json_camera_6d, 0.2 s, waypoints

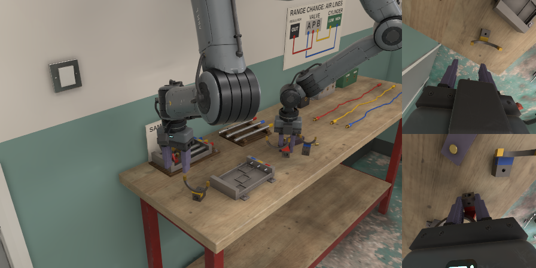R 318 53 1342, 4 90 44, 97 7 -22, 28. L -71 93 1062, 2 90 44, 90 18 -41, 50. Base. Camera 692, -3 -90 -44
{"right": {"position": [0.318, 0.053, 1.342], "rotation": [0.225, -0.440, 0.869, 0.974, 0.065, -0.219], "gripper": 0.028}, "left": {"position": [-0.071, 0.093, 1.062], "rotation": [0.444, -0.406, 0.798, 0.896, 0.177, -0.408], "gripper": 0.050}, "base": [0.000, 0.000, 0.000]}

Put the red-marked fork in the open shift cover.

{"right": {"position": [0.288, 0.044, 1.302], "rotation": [0.317, -0.442, 0.839, 0.947, 0.094, -0.308], "gripper": 0.000}, "left": {"position": [-0.071, 0.093, 1.062], "rotation": [0.444, -0.406, 0.799, 0.896, 0.177, -0.408], "gripper": 0.050}, "base": [0.000, 0.000, 0.000]}
